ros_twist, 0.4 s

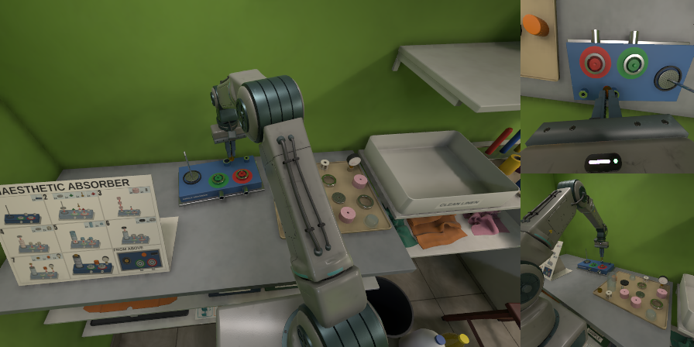R 662 149 132, 0 1 -100, -20 98 1, 5. Base. Camera 3 139 723, 67 -10 -73, -15 -99 0

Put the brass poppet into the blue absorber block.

twist: {linear: {x: 0.053, y: 0.041, z: -0.047}, angular: {x: 0.00, y: 0.01, z: -0.21}}
gripper: {position: 0.000}
cmd_vel: {linear: {x: 0.000, y: 0.000}, angular: {z: 0.000}}
